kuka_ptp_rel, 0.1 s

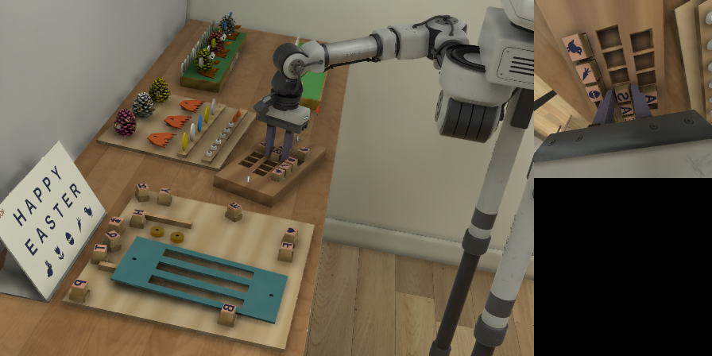R joints 91 94 -99 120 -91 80 -43, 596 -220 845, 0 0 -100, 95 -32 0, 30. Torso joints 632. Base. Camera 484 1402 1661, 7 -88 -48, -98 -15 13

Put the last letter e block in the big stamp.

PTP_REL {A1 0.07, A2 0.32, A3 0.46, A4 0.09, A5 0.49, A6 0.24, A7 -0.03}
